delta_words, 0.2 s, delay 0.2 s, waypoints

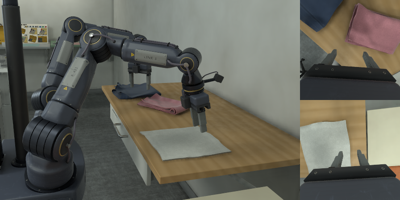R 175 363 957, 22 97 8, 29 1 -96, 45. L -40 373 1520, 4 100 6, 88 -1 -48, 84. Base. Camera 1354, 1 28 96, 100 -3 0

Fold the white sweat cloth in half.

R right 19 down 5 away 15 tipaway 2 cw 21 tipleft 7 L right 56 down 1 near 69 tipnear 5 ccw 10 tipleft 2 close 18 B500500500
